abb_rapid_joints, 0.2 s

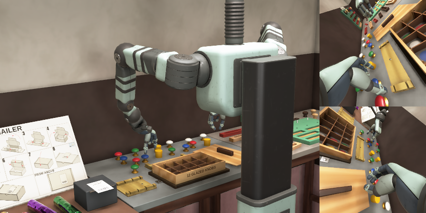R joints 124 46 1 114 -12 -2 -91, 421 -259 909, -2 0 -100, 62 78 -1, 13, tips 13 26 104, 20 52 105, 5 52 105, -8 34 55. L joints 103 7 10 89 -25 -3 -70, 493 69 858, -1 -2 -100, -37 93 -1, 40, tips 12 -4 106, 12 -76 105, 5 -37 62, -8 -34 55. Torso joints 824. Base. Camera -992 1035 1451, 80 -55 -22, -57 -82 -3
T_ROB_R: MoveAbsJ [123.8,46.2,1.4,114.4,-11.6,-2.3,-90.7], vmax, fine, tool0;
T_ROB_R: g_MoveTo 13.0;
T_ROB_R: Set_thumb [13.0,26.4,104.4];
T_ROB_R: Set_index [19.8,52.2,105.2];
T_ROB_R: Set_middle [5.1,52.0,105.1];
T_ROB_R: Set_ring [-8.2,33.7,55.5];
T_ROB_L: MoveAbsJ [102.8,7.0,10.2,88.7,-25.0,-3.1,-70.0], vmax, fine, tool0;
T_ROB_L: g_MoveTo 39.9;
T_ROB_L: Set_thumb [12.3,-3.6,106.4];
T_ROB_L: Set_index [12.4,-75.6,105.5];
T_ROB_L: Set_middle [5.1,-36.7,62.4];
T_ROB_L: Set_ring [-8.0,-34.2,55.1];
Set_torso [823.9];
Set_base [0.0,0.0,0.0];

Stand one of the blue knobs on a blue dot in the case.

T_ROB_R: g_MoveTo 12.9;
T_ROB_R: Set_thumb [12.9,26.6,104.4];
T_ROB_R: Set_index [19.8,52.4,105.1];
T_ROB_R: Set_middle [4.8,52.6,105.0];
T_ROB_R: Set_ring [-8.2,33.6,55.2];
T_ROB_L: MoveAbsJ [100.7,5.6,13.9,83.4,-16.8,2.4,-57.2], vmax, fine, tool0;
T_ROB_L: g_MoveTo 36.1;
T_ROB_L: Set_thumb [12.3,-5.6,104.4];
T_ROB_L: Set_index [12.4,-71.6,105.5];
T_ROB_L: Set_middle [5.6,-35.8,62.9];
T_ROB_L: Set_ring [-8.0,-34.2,55.3];
Set_base [-0.1,0.1,0.0];
